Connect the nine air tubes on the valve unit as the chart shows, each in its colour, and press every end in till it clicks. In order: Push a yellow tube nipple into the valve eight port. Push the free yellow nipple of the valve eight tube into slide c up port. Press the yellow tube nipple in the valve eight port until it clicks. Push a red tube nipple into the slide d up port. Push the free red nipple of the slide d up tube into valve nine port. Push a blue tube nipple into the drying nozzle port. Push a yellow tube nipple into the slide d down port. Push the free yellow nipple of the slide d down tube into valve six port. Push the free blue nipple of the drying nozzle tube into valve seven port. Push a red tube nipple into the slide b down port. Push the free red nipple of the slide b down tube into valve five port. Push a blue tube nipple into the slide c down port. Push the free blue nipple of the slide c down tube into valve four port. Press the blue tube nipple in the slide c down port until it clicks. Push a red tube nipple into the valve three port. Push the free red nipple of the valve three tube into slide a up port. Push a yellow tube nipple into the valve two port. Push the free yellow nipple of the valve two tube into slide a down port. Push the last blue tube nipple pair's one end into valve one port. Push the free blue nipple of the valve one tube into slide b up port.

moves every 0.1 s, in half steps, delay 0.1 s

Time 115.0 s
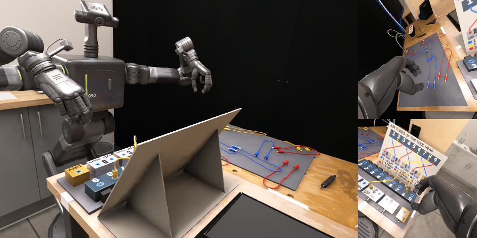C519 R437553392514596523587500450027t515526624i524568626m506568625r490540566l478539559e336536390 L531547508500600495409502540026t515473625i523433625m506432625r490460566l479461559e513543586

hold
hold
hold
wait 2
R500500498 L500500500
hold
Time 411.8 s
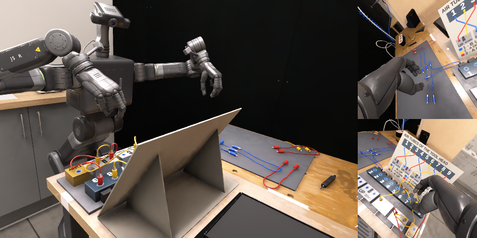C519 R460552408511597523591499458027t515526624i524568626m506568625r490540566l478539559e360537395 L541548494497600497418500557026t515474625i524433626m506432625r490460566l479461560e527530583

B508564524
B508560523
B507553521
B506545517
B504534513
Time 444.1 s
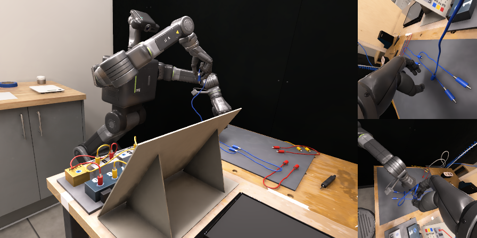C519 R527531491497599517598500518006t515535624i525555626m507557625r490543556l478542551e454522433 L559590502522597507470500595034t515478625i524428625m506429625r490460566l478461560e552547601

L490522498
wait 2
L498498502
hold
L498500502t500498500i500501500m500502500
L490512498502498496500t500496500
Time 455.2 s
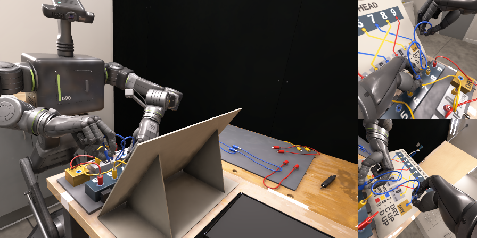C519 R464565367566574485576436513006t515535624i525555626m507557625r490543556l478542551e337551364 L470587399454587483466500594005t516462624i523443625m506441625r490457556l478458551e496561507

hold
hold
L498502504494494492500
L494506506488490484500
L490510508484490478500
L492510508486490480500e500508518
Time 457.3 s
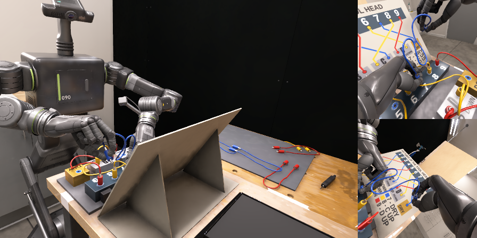C519 R464565367566574485576436513006t515535624i525555626m507557625r490543556l478542551e337550364 L470592400462588470459513590001t519459623i524446624m506441625r490457556l478458551e496565512

L492518510486500486500
L488518506496498480500
L486516500510498480500
L486514494518500484500
L492514490524500494500
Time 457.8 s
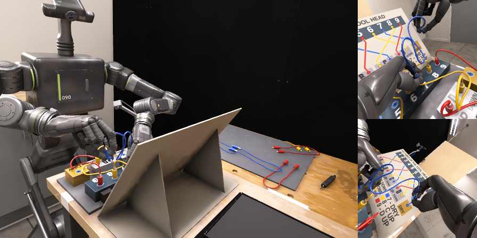C519 R464565367565574485576436513006t515535624i525555626m507557625r490543556l478542551e337550364 L469593400475590465461524589000t520457622i523446624m506440625r490457556l478458551e496569515

L496514490526500506500
L502512494518500516500
L506514498508500522500
L506512504496500518500
L504512510488498510500e502518530
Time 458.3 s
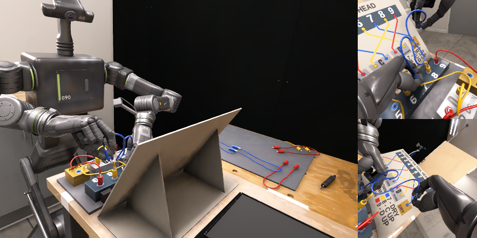C519 R464565367566574485576436513006t515535624i525555626m507557625r490543556l478542551e337550364 L469593399467591476460509591000t521458622i523449623m506441624r490457556l478458551e495565508

L500512510488498500500
L498512508494500492500
L496512506500500492500
hold
hold
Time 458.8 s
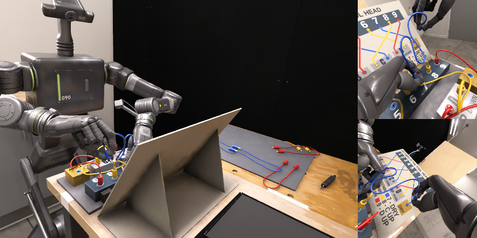C519 R464565367566574485576436513006t515535624i525555626m507557625r490543556l478542551e337550364 L469594399469590469460517590000t522457622i523449623m506441624r490457556l478458551e496567512

L498504504
L498498504
hold
hold
hold
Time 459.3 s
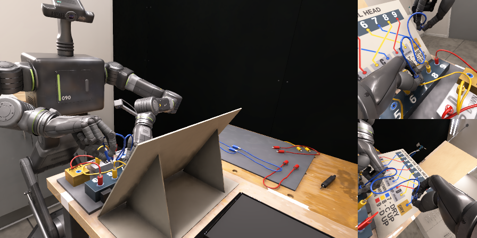C519 R464565367566574485576436513006t515535624i525555626m507557625r490543556l478542551e337550364 L469593399469590470460516590000t522457622i522449623m506441625r490457556l478458551e496566512

L500498506t496485494i499503499m499511496
L500496504t494497498i500496501m500504498r500500503l500501501
L500496504t493511501i501488502m500496500r500503505l501501504
Lt493516502i501486502m501493500r500502505l501502505
Lt493516502m500492501
Lt496512501m500495501r500500502
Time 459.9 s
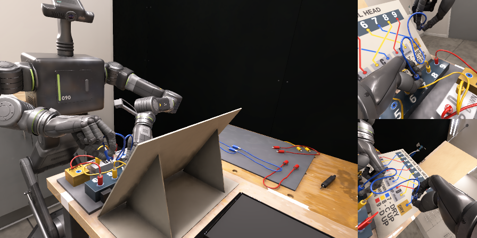C519 R464565367566574485576436513006t515535624i525555626m507557625r490543556l478542551e337550364 L469593400469590470460516590013t517466623i523438625m506437625r490459561l478460555e496566512

Lt497508500m500499500r500500502l500500502
Lr500500502
Lt499502500r500500502l500500502
Lt500500501r500500502
Lt501499500r500500502
Lt501498500l501500501
L504498502504504510500t501498500
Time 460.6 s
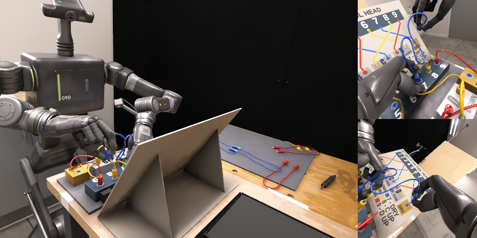C519 R464565367566574485576436513006t515535624i525555626m507557625r490543556l478542551e337550364 L469593400469590470460516590029t513477625i523434625m506433625r490460565l478460559e496566512

L508496500508510522500t501498500
L512492500508512530500t501498500
L512492500508512530500
L508492500506508520500
Lt500499500
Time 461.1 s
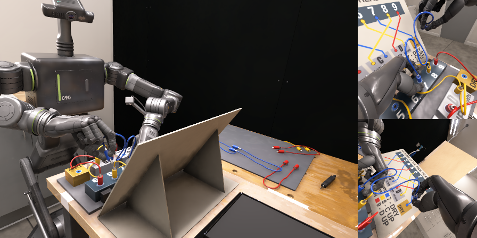C519 R464565367566574485576436513006t515535624i525555626m507557625r490543556l478542551e337550364 L470592400451585479465503594026t515474624i523434625m506433625r490459566l479460559e496565510

Rt503513496
Lt499497500i500501500m500502500
Lt499495500i500504500m500505500
Lt499495500
Lt500495500i500504500m500505500
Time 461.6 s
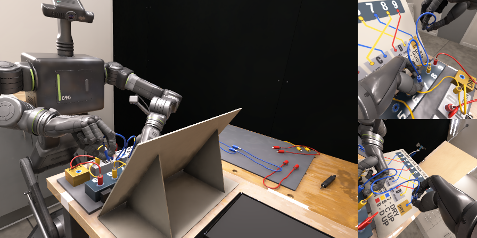C519 R464565367566574485576436513006t516535624i525555626m507557625r490543556l478542551e337550364 L471592399448583481466501594021t515471625i523435625m506435625r490459566l479460559e496565509

Lt500495500i500504500m500505500
L500498504t499495500i500504500m500505500
Lt499495500i500505500m500504500
Lt500495499i500501500m500502500
Lt500489497i500505499m500505498r500500498l500500498
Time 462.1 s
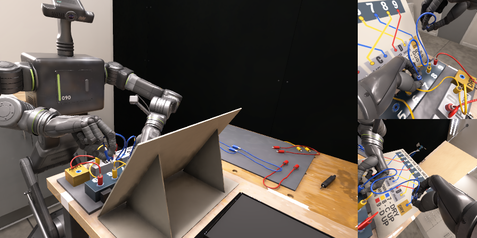C519 R464565367566574485576436513006t516535624i525555626m507557625r490543556l478542551e337550364 L471592399448583481466501594009t516466625i523441626m506442626r490459566l479460559e496565510

Lt501484495i499507498m499508497r500500497
Lt500486495m499507497l501500497
Lt500488496i499505498r500500497
Lt500491497i499504498m500505498r500500497l501500498
Lt500493498i499503499m500504499l500500498
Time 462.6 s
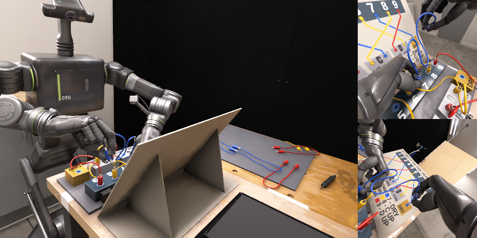C519 R464565367566574485576436513006t516535624i525555626m507557625r490543556l478542551e337550364 L471592399448583481466501594007t516464625i524443625m506443626r490460562l479460556e496565510

Rt501513496 Lr500500497l500500498
Lt500492498r500499498l500499498
Lm500504498
hold
L498500502500500498500t500489496i499505498m500506497
L496502502504500492500t501482494i499508497m500509496
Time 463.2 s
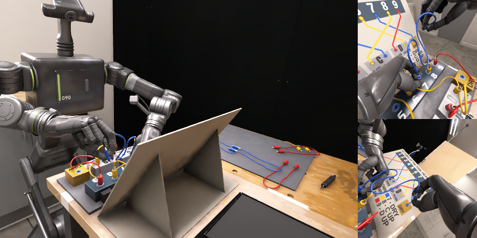C519 R464565367566574485576436513006t515535624i525555626m507557625r490543556l478542551e337550364 L471592399448583481466501594007t516465625i524442626m506443626r490459559l479459553e496565510

L496504500508500490500t501478491i498510496m499511495r500499498l500500499
L496508498514500496500t501476491i498511496l500499498
L500510498512500504500t502474490i498512496m499513494
L506514502502500514500t502474489r500499498
L506516508490500514500i497512495
